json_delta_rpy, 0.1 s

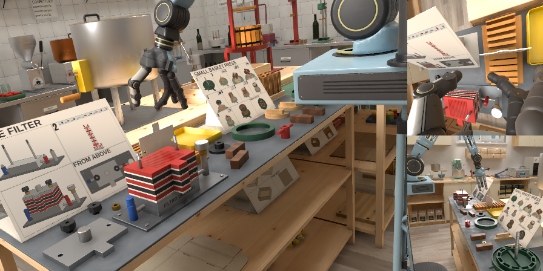R 678 170 243, 34 26 -91, -27 -89 -36, 57, tips 0 -41 176, 30 125 157, 0 39 178, -30 124 157. Base. Camera -110 1036 472, 54 -79 -30, -84 -52 -13

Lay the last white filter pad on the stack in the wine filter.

{"arm": {"position": {"x": 7.2, "y": -9.2, "z": -3.2}, "rotation": {"roll": -0.6, "pitch": 4.3, "yaw": 1.8}, "grip": 0.38}}
